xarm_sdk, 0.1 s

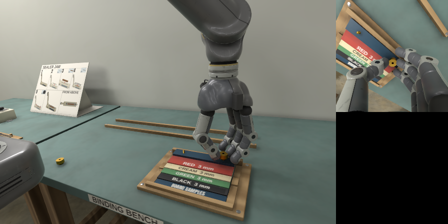R 352 -435 60, 0 0 -100, 58 -82 0, 17, tips 0 -19 176, 30 16 178, 0 20 179, -30 15 178. Base. Camera -72 -487 302, 87 38 -31, 38 -92 -8
arm.set_servo_cartesian([352.4, -434.9, 59.6, -180.0, -0.1, 35.1])
arm.set_gripper_position(93)
arm.move_thumb(0.0, -19.5, 175.8)
arm.move_index(30.3, 15.8, 177.9)
arm.move_middle(0.0, 20.5, 178.9)
arm.move_ring(-30.3, 14.9, 177.9)
base.move(0.0, 0.0, 0.0)

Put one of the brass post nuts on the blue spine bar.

arm.set_servo_cartesian([354.0, -434.6, 58.4, -180.0, -0.1, 9.2])
arm.set_gripper_position(12)
arm.move_thumb(0.0, -18.6, 175.8)
arm.move_index(30.3, 16.8, 177.9)
arm.move_middle(0.0, 15.9, 177.7)
arm.move_ring(-30.3, 16.3, 177.8)
base.move(0.2, 0.0, 0.0)
